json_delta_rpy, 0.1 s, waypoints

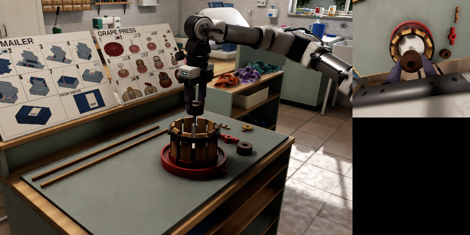R 726 156 1090, 0 0 -100, 0 -100 0, 50. Base. Camera 182 882 1412, 60 -71 -37, -76 -65 2

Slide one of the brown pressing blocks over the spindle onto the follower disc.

{"arm": {"position": {"x": -0.2, "y": -0.1, "z": -33.2}, "rotation": {"roll": -0.1, "pitch": -0.1, "yaw": 0.0}, "grip": 0.36}, "base": {"forward": -0.3, "left": -0.3, "turn_left": 0.0}}
